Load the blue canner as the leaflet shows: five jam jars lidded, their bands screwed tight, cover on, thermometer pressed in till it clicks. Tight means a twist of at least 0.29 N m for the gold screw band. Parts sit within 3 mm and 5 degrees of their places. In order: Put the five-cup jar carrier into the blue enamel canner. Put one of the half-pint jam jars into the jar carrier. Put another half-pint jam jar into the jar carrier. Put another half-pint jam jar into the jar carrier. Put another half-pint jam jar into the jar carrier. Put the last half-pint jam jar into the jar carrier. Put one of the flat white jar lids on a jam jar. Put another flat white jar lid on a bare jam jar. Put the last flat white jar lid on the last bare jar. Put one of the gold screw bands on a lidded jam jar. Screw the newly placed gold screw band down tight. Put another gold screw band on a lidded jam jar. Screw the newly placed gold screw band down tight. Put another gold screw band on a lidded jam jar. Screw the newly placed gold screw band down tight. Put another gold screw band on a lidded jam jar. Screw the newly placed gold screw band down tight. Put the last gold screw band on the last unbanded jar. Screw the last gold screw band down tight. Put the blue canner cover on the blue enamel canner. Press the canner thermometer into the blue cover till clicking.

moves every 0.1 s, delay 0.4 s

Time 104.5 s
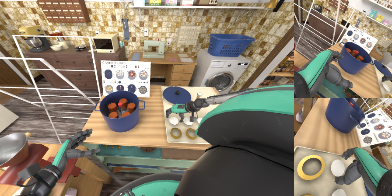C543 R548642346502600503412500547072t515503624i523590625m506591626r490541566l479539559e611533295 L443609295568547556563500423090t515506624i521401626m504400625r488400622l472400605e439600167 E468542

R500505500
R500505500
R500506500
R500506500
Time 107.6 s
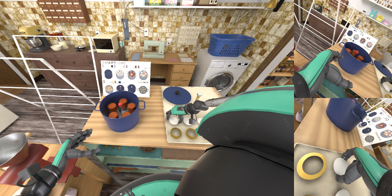C543 R549646346501600503412500547059t515510624i524584625m506583625r490540562l479540556e610536296 L443609295568547556563500423090t515506624i521401626m504400625r488400622l472400605e439600166 E468542

R497434502
R489434511500501500500
R478441522499502500500
R465459536499504500500
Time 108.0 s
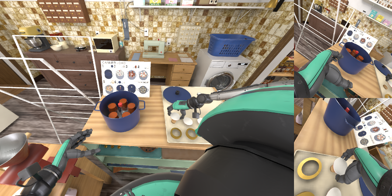C543 R549631346501600503412500548059t515510624i524584625m506583625r490540562l479540556e612528291 L443609295568547556563500423090t515506624i521401626m504400625r488400622l472400605e439600166 E468542

R454478545500505500500
R444492542500506500500
R437498534500508500500
R432500522501508500500
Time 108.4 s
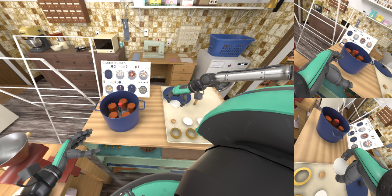C543 R543606353502600503413500550059t515510624i524584625m506583625r490540562l479540556e613519285 L443609295568547556563500423090t515506624i521401626m504400625r488400622l472400605e439600167 E468542

R429500512501508501500
R427500504501508501500e453549535
R427500499501508500500
R432500496502507500500
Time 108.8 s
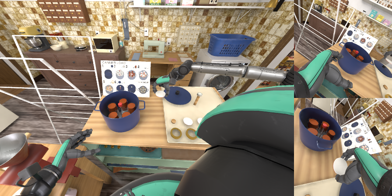C543 R520603368502600502418501557059t515510624i524584625m506583625r490540562l479540556e606536301 L443609295568547556563500423090t515506624i521401626m504400625r488400622l472400605e439600166 E468542

R442501495501506500500
R457501495501505500500
R471501495
R486501496501501500500
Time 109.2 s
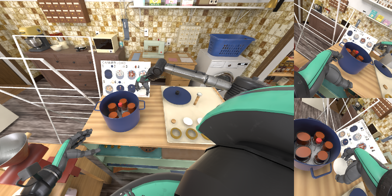C543 R491602370502600502425501566059t515510624i524584625m506583625r490540562l479540556e588557316 L443609295568547556563500423090t515506624i521401626m504400625r488400622l472400605e439600167 E468542

hold
hold
R500500500
hold
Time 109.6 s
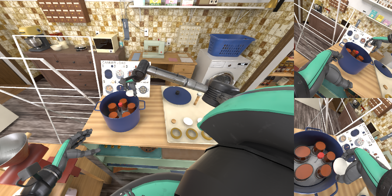C543 R475603368503600502429500570059t515510624i524584625m506583625r490540562l479540556e572565322 L443609295568547556563500423090t515506624i521401626m504400625r488400622l472400605e439600166 E468542

hold
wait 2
R500506498
R500515495
R501526491
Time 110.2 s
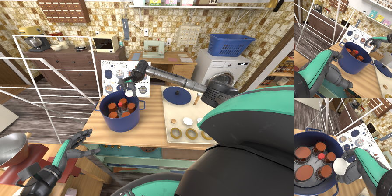C543 R475603368503600503429500570059t515510624i524584625m506583625r490540562l479540556e571565322 L443609295568547556563500423090t515506624i521401626m504400625r488400622l472400605e439600167 E468542

R501534489
R501536490
R500534493
R500526496
R500519499
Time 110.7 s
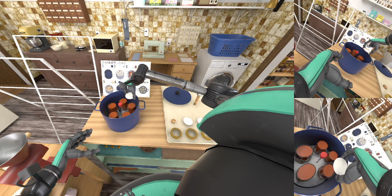C543 R475609366503600503429500570059t515510624i524584625m506583625r490540562l479540556e572567321 L443609295568547556563500423090t515506624i521401626m504400625r488400622l472400605e439600166 E468542

R500512500
R500508500t500503500
R500504500t500501500i500499500
Rt500499500i500501500m500501500
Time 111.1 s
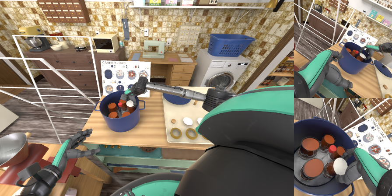C543 R475621363503600502429500570059t515510624i524584625m506583625r490540562l479540556e572571318 L443609295568547556563500423090t515506624i521401626m504400625r488400622l472400605e439600167 E468542

Ri500502500m500502500
Rt500498500i500502500m500503500
Rt500497500i500503500m500503500
Rt500496500i500503500m500503500
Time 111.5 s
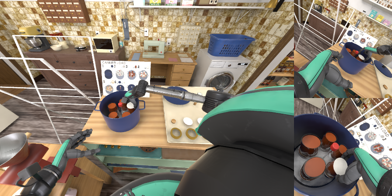C543 R475626363502600503429500570059t515510624i524584625m506583625r490540562l479540556e572573318 L443609295568547556563500423090t515506624i521401626m504400625r488400622l472400605e439600166 E468542

Rr500500502l500500502
Rl500499503
hold
Rr500500502
Rl500500501
Rr500500502
hold
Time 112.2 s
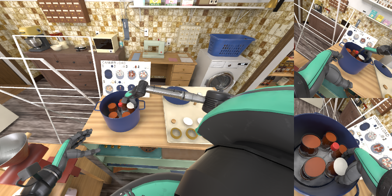C543 R475626363502600503429500570068t515505624i524588625m506588625r490540563l479540557e572573318 L443609295568547556563500423090t515506624i521401626m504400625r488400622l472400605e439600167 E468542

hold
R500489500
R500478500e503490505
R501462500
R507454498500498500500t500498500i500502500m500502500
R525458495500491500500
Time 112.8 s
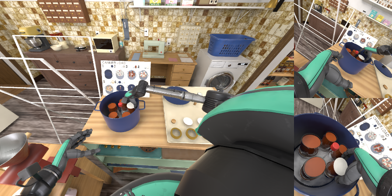C543 R475626363502600503429500570068t515505624i524588625m506588625r490540566l478539559e572573318 L443609295568547556563500423090t515506624i521401626m504400625r488400622l472400605e439600167 E468542

R546473492500485499500
R561493489500480499500
R567508488500478499500
R569517488500477499500
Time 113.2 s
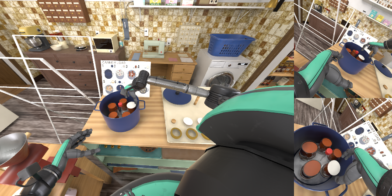C543 R477610363502600503427499569070t515504624i524589625m506589625r490540566l478539559e574567320 L443609295568547556563500423090t515506624i521401626m504400625r488400622l472400605e439600166 E468542

R568518488500476499500
R567518488500476499500
R567517489500477500500
R568517489500478500500
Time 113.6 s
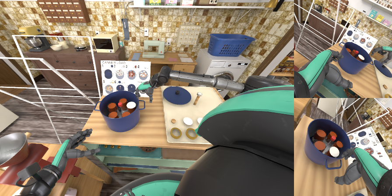C543 R498607359502600505413500550072t515503624i524590625m506590625r490540566l478539559e595553312 L443609295568547556563500423090t515506624i521401626m504400625r488400622l472400605e438600167 E468542

R569517490500478500500
R569517490500477500500
R569519489501477500500
R566524489501478500500
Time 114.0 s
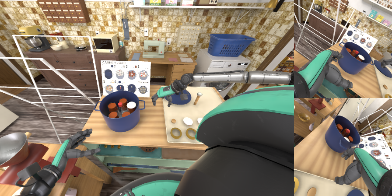C543 R528615353501600507401500515072t515503624i524590625m506590625r490540566l478539559e608534300 L443609295568547556563500423090t515506624i521401626m504400625r488400622l472400605e439600167 E468542

R562530489500480500500
R549537492500484499500
R534540494500489499500
R518534497500494499500
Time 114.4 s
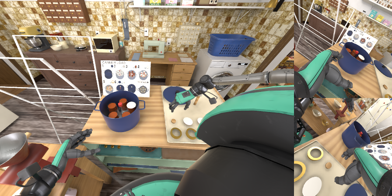C543 R555622349498600508401499484072t515503624i524590625m506590625r490540566l478539559e611526293 L443609295568547556563500423090t515506624i521401626m504400625r488400622l472400605e439600167 E468542

R507525499500497499500
R501513500
hold
hold
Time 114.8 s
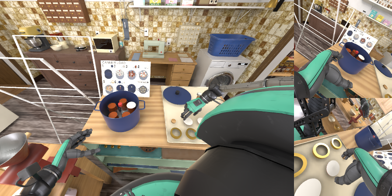C543 R573637346496600508406499465072t515503624i524590625m506590625r490540566l478539559e610531295 L443609295568547556563500423090t515506624i521401626m504400625r488400622l472400605e438600167 E468542

hold
hold
hold
hold
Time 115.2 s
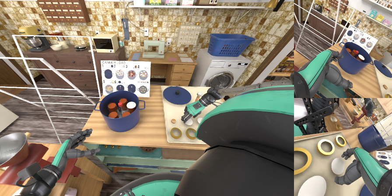C543 R574641346497600508407500463072t515503624i524590625m506590625r490540566l478539559e609535297 L443609295568547556563500423090t515506624i521401626m504400625r488400622l472400605e439600166 E468542

R498505498
R497510497
R497512498
R499510499
R499506499
hold
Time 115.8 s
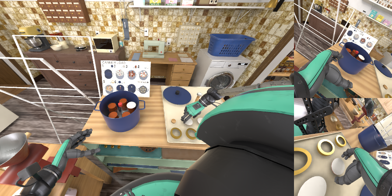C543 R573643346497600508407500463072t515503624i524590625m506590625r490540566l478539559e609535297 L443609295568547556563500423090t515506624i521401626m504400625r488400622l472400605e439600167 E468542

hold
Rt500504500i500496500m500497500
Rt500506500i500494500m500495500
Rt500506500
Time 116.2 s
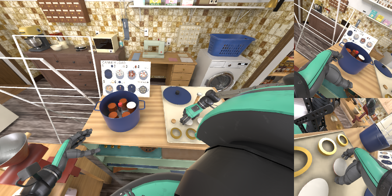C543 R573646345497600508407500463072t515503624i524590625m506590625r490540566l478539559e608538298 L443609295568547556563500423090t515506624i521401626m504400625r488400622l472400605e439600166 E468542

Rt500505500i500494500m500495500
Rt500502500i500499500m500499500
Rt500504500i500498500m500499500r500500498l501500499
R500500500i500498500m500499500r500500497l501500498
hold
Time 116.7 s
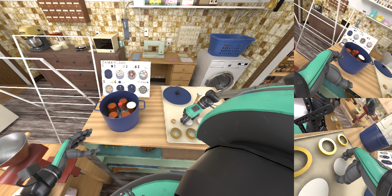C543 R573646345497600508407500463062t515508624i524585625m506586625r490540566l478539559e608538298 L443609295568547556563500423090t515506624i521401626m504400625r488400622l472400605e439600167 E468542

Ri499497500m500498500r500500498l500500498
Rt500504500r499501498
hold
R500498500
R500491500
R500481500
R500467500
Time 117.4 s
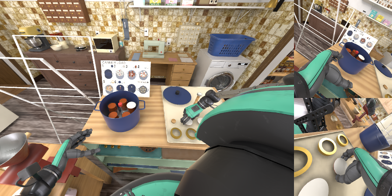C543 R573646345497600508407500463059t515510624i524584625m506584625r491540563l479539557e608538298 L443609295568547556563500423090t515506624i521401626m504400625r488400622l472400605e439600167 E468542

R500456500
R499444500
R496437501
R483437504
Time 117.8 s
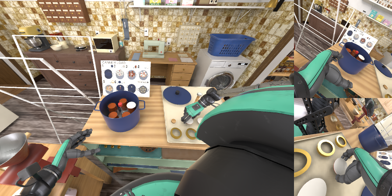C543 R573641345497600508407500463059t515510624i523584625m506583625r490541562l479539556e609535297 L443609295568547556563500423090t515506624i521401626m504400625r488400622l472400605e439600166 E468542

R466445509499501500500
R450460513
R440474517499501500500
R434487518500501501500
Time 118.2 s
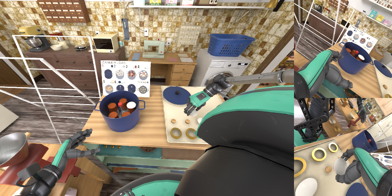C543 R572618346497600509407500463058t515510624i523584625m506583625r490541562l479539556e612524290 L443609295568547556563500423090t515506624i521401626m504400625r488400622l472400605e439600167 E468542

R432494518500502501500
R432498518
R432499518501502500500
R432499518e467548535
